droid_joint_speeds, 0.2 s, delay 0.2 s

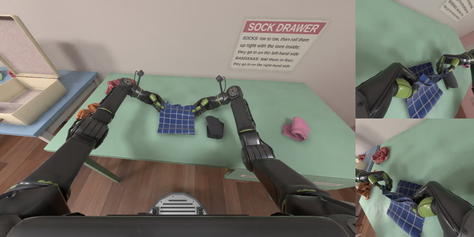R joints 43 13 -11 65 69 -90 38, 554 -82 247, -46 82 -33, 80 22 -56, 0, tips 14 41 124, 22 54 126, 3 52 126, -13 53 122, -28 54 109. L joints 61 16 -39 38 94 -85 19, 574 78 251, -61 -71 -35, -75 38 54, 0, tips 15 -43 124, 23 -55 127, 3 -52 125, -12 -52 122, -28 -55 109. Torso joints 396. Base. Head 0 50. Camera 101 0 722, 64 0 -77, 0 -100 0

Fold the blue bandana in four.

[0.03, 0.05, -0.05, 0.06, -0.04, -0.06, -0.05, 0.79, 0.002, -0.021, 0.002, 0.002, 0.021, -0.002, -0.002, 0.019, 0.001, 0.000, 0.030, 0.001, -0.004, 0.029, 0.000, 0.06, 0.02, -0.04, -0.02, -0.05, -0.05, -0.09, 0.77, -0.001, 0.020, -0.003, 0.004, -0.018, -0.004, -0.006, -0.020, 0.000, 0.000, -0.026, 0.000, 0.000, -0.029, 0.000, 0.000, 0.000, 0.000, 0.00, 0.00, 0.00]
